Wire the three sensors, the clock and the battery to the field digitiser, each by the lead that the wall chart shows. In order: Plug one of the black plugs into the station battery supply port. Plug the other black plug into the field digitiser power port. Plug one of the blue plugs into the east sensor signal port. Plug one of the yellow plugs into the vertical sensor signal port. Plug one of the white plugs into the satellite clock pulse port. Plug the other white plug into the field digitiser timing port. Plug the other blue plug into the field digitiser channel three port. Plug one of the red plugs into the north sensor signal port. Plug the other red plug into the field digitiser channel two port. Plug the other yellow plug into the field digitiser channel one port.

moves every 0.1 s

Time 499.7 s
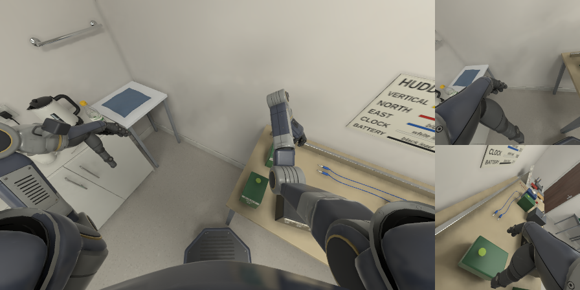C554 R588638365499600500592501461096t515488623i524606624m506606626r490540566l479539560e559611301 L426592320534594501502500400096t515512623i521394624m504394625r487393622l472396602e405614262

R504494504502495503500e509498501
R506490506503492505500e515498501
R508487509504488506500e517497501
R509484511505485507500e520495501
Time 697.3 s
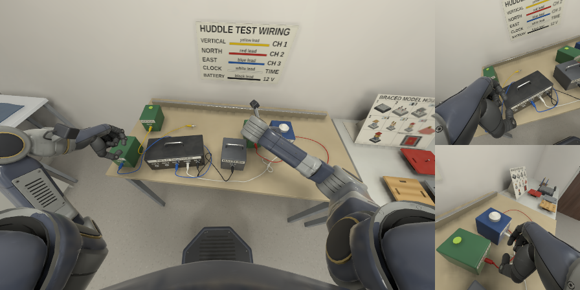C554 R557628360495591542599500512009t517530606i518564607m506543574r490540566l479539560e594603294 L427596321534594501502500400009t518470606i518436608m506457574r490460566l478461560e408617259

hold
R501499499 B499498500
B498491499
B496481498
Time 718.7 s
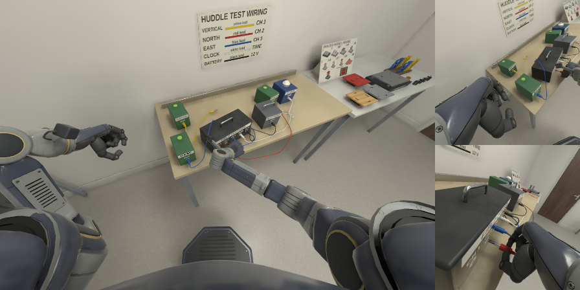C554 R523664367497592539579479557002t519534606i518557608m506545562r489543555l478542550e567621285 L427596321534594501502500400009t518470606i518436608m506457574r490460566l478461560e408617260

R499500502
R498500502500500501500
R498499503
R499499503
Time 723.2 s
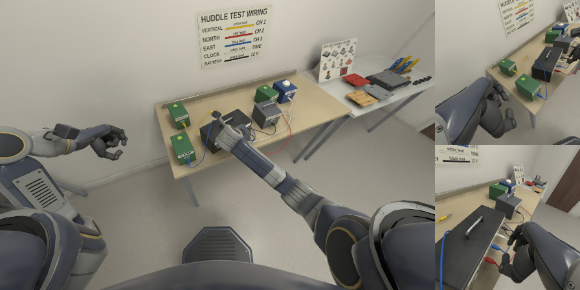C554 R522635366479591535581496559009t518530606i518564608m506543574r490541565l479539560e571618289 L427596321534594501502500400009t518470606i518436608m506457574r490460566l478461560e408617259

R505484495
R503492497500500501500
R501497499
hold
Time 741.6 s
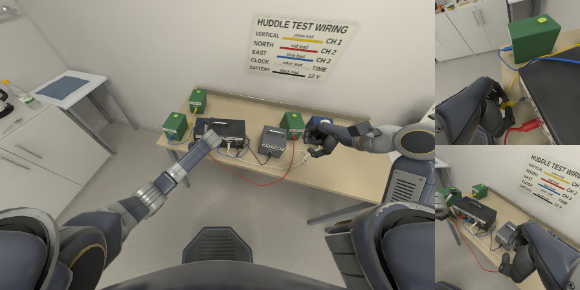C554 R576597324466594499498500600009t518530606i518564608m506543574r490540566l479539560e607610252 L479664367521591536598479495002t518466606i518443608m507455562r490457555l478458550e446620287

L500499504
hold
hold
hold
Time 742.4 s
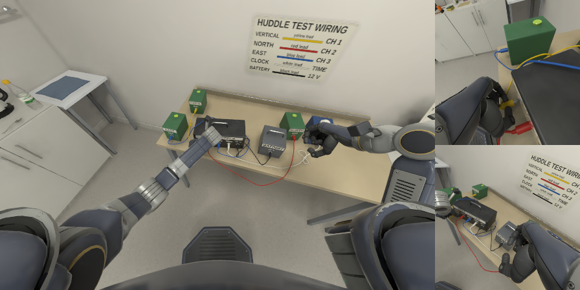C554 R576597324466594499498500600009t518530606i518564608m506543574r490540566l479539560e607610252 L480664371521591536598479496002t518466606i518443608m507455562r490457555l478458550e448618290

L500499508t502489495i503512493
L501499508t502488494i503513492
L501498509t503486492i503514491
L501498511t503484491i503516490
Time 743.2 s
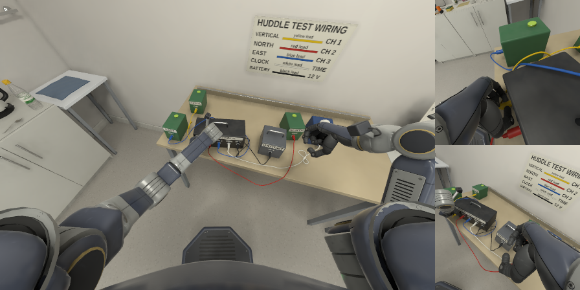C554 R576597324466594499498500600009t518530606i518564608m506543574r490540566l479539560e607610253 L480664375521591535598479496001t516465605i518443607m507455563r490457555l478458550e449616294

hold
hold
L500499500
L499499496
L499500495
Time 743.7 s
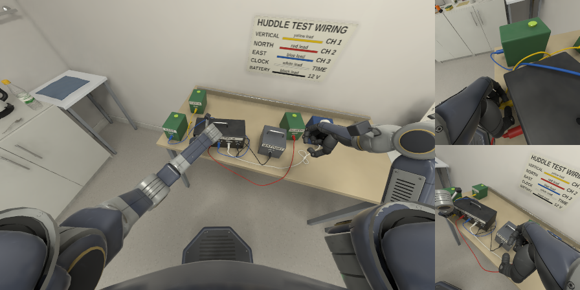C554 R576597324466594499498500600009t518530606i518564608m506543574r490540566l479539560e607610252 L480664374521591536598479496001t518465606i519443607m507455563r490457555l478458550e449616293

Lt503485492i503515491
Lt502490495i502511494m500500499
hold
Lt501491496i502509495
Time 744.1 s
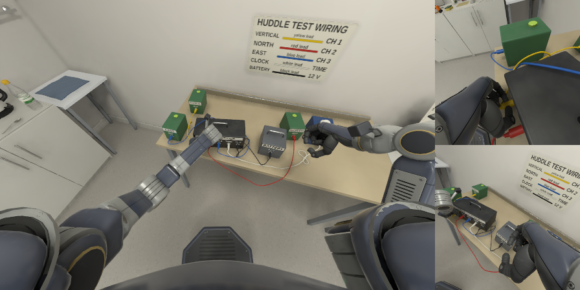C554 R576597323466594499498500600009t518530606i518564608m506543574r490540566l479539560e607610252 L480664374521591536598479495002t519466606i518443607m507455562r490457555l478458550e448617292

L499500499t500497499i501503499m500500501
L499500500t500501500i500499500m500500501
Lt500502500i500498500
L499500500t500504501i499497500
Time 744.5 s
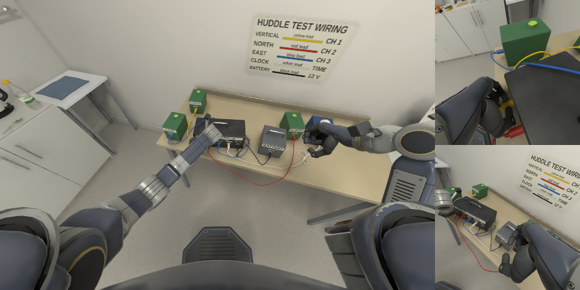C554 R576597324466594499498500600009t518530606i518564608m506543574r490540566l479539560e607610252 L480664374521591536598479495005t518467606i519441608m507455563r490457555l478458550e449617292

Lt500505501i500497500
L499498500i500497500
L498493499t500500499i500497499m500501504r500501502l501502502
L497487498t499499499i499498500m500500506r500502506l500501503e495498503
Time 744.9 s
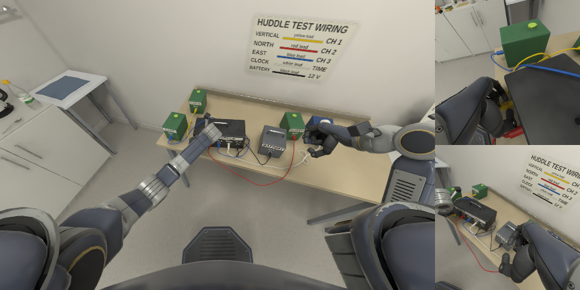C554 R576597324466594499498500600009t518530606i518564608m506543574r490540566l479539560e607610252 L480663374521591536598479495010t518472607i518438608m507455564r490457556l478458551e448616292

L497484497501500501500i499498500m500500506r500502504l500501504
L497482496501500502500m500500506r500503504l500501503
L498476493501500503500m500501505r500502504l501502505
L499468489502500505500m500501504
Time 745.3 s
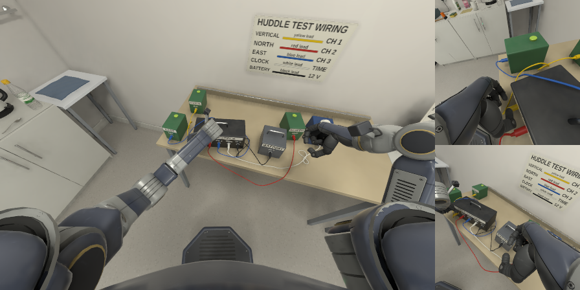C554 R576597324466594499498500600009t518530606i518564608m506543574r490540566l479539560e607610252 L479653372518591538598483495010t518470606i518436608m507456572r490461563l478461557e447616293

L500460484502500508500l501501504
L500457482503499509500r500500502
L500464485503499507500e500493508
L500472490502500505500r500499501e503495506
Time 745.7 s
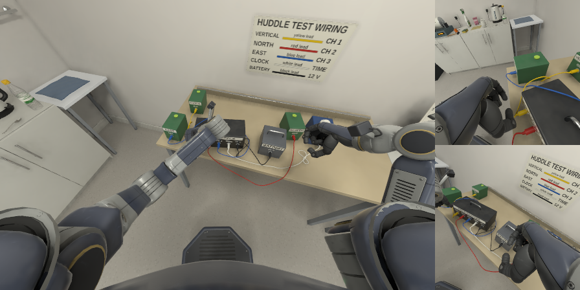C554 R576597324466594499498500600009t518530606i518564608m506543574r490540566l479539560e607610252 L478638366508591541600494495009t518470606i518436608m507456574r490461565l479461559e447614295

L500477492501500504500r500499501e520506492
L500482493501500504500e530512483
L499486493501500504500e526510484
L498492495e514505491
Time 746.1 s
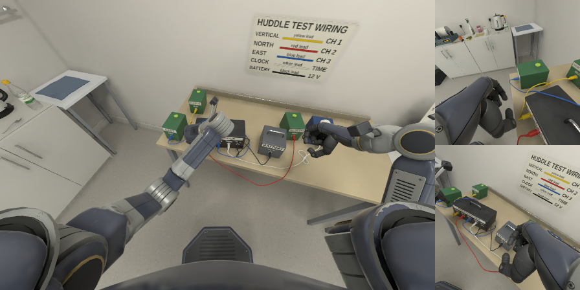C554 R576597324466594499498500600009t518530606i518564608m506543574r490540566l479539560e607610252 L478629363502591542600500495009t518470606i518436608m507456574r490460566l479461559e456618290

hold
hold
hold
L494497495500504500500t500504500i500496500
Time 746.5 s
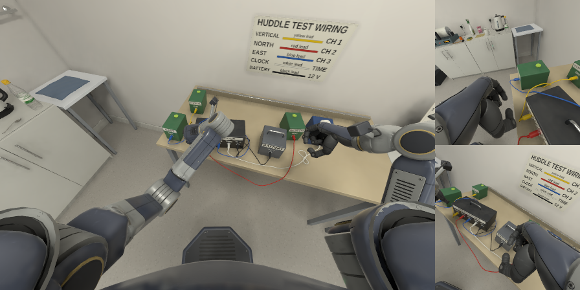C554 R576597324466594499498500600009t518530606i518564608m506543574r490540566l479539560e607610252 L478629363502591542600500494009t518471606i518436608m507456574r490460566l479461559e458618289

L489493490500509500500t499509500i499490500
L482489485499514500500
L475486481498519500500t499506500
L469482477499523500500
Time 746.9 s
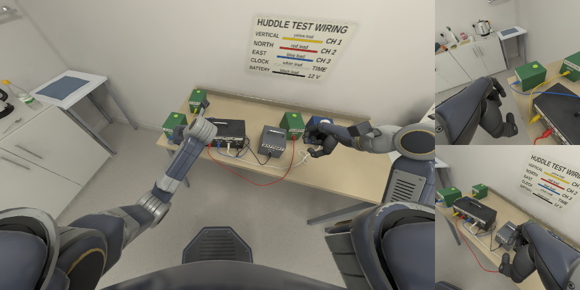C554 R576597324466594499498500600009t518530606i518564608m506543574r490540566l479539560e607610252 L471624357511591539597500474023t517479606i517426608m507456574r490460566l479461559e450623282

L466480474499526501500
L466480472499527501500t500501500
L466480473499527501500
L465479473499528501500
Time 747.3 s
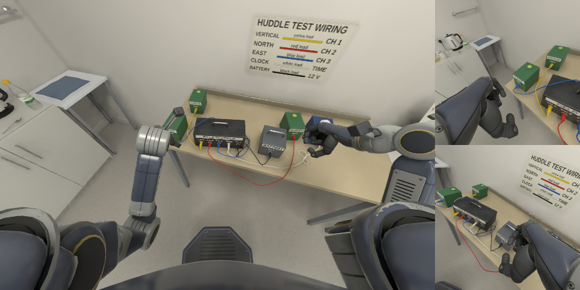C554 R576597324466594499498500600009t518530606i518564608m506543574r490540566l479539560e607610252 L455614344527592529575499433025t517481606i517426608m507456574r490460566l479461559e444628267

L465479473499528502500
L466480473499528502500
L467480475499527502500
L473483478499523502500
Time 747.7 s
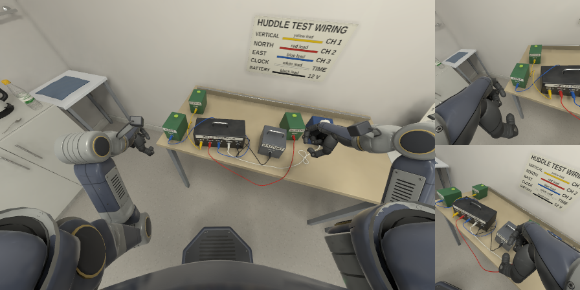C554 R576597324466594499498500600009t518530606i518564608m506543574r490540566l479539560e607610252 L441605332533593516542500409025t517481606i517426608m507456574r490460566l479461560e438628266

L479486483500518501500e475492509
L481488485500516501500e462490499
L480488484499516501500e452487491
L479488482499517501500e452483486
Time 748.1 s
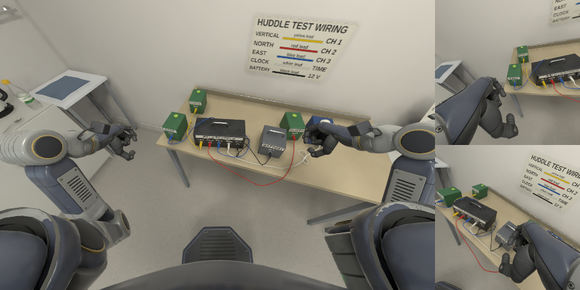C554 R576597324466594499498500600009t518530606i518564608m506543574r490540566l479539560e607610252 L433600326534594508521501402025t517481606i517426608m507456574r490460566l479461560e422623266

L481489484499516500500e461484485
L486491488500512500500e474488489
L492494493500507500500e486493494
hold
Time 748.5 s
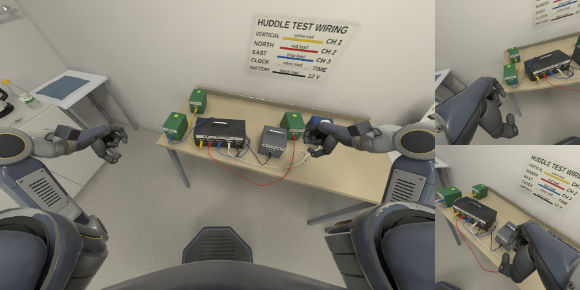C554 R576597324466594499498500600009t518530606i518564608m506543574r490540566l479539560e608610252 L427597321534594501502500400025t517481606i517426608m507456574r490460566l479461559e410618261

hold
hold
hold
hold
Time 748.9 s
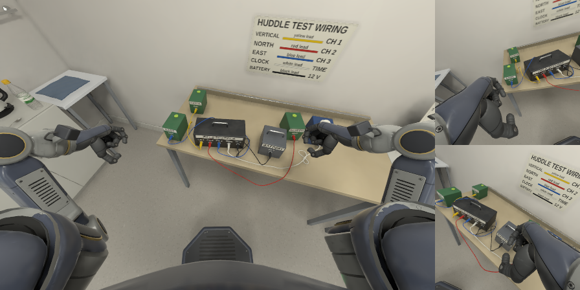C554 R576597324466594499498500600009t518530606i518564608m506543574r490540566l479539560e608610252 L427597321534594501502500400025t517481606i517426608m507456574r490460566l479461559e410618261

hold
hold
hold
hold
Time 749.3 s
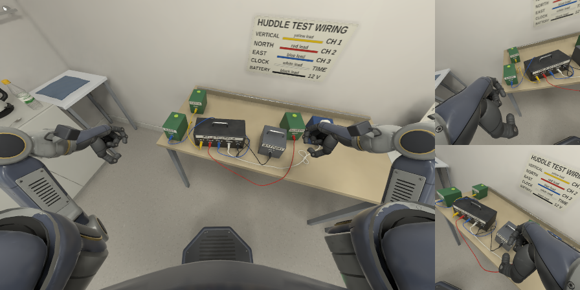C554 R576597324466594499498500600009t518530606i518564608m506543574r490540566l479539560e608610252 L427597321534594501502500400025t517481606i517426608m507456574r490460566l479461560e410618261

done
